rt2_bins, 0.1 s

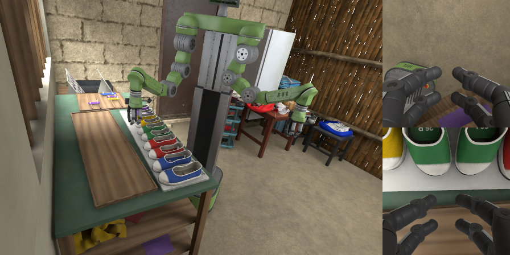R 522 -271 887, 4 -3 -100, 64 77 0, 22, tips 19 -19 146, 18 19 146, -18 19 147, -18 -20 147. L 200 564 930, 0 0 -100, 96 27 0, 12, tips 18 15 147, 18 -14 147, -18 -14 147, -18 14 147. Base. Camera 1420 351 1420, -85 -27 -44, -36 92 13

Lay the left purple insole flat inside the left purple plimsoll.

0 125 107 128 127 125 129 209 128 128 128 128 128 128 128 128 128 128 128 128 128 128 128 128 128 128 229 128 128 128 128 128 128 128 128 128 128 128 128 128 128 128
